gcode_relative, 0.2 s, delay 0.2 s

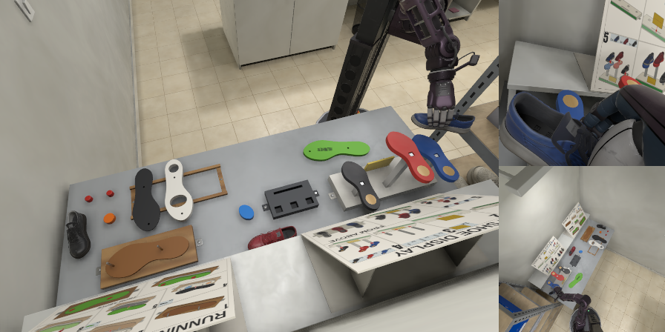R 309 -502 1024, 37 7 -93, 37 -92 8, 30, tips 13 15 104, 17 56 105, 3 59 106, -10 61 102, -23 67 92. Base. Camera 221 -1279 1640, -37 39 -84, 77 63 -4

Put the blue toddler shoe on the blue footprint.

G91 G1 X8.3 Y-10.1 Z-1.9 A1.0 B-0.1 C-7.9 S14.9
